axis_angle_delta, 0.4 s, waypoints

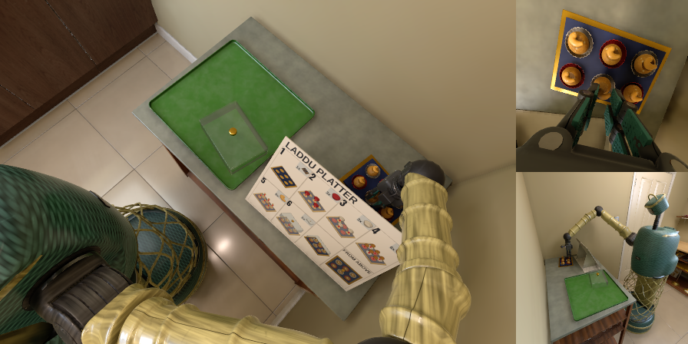R 720 -584 80, 1 0 -100, -23 -97 -1, 21. Base. Camera 327 -379 930, 25 15 -96, 63 -78 4

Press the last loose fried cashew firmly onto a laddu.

position: 0.2 0.6 0.8; rotation: -0.03 0.01 -1.00 13.3; gripper: 1.6
base: 0.0 0.0 0.0
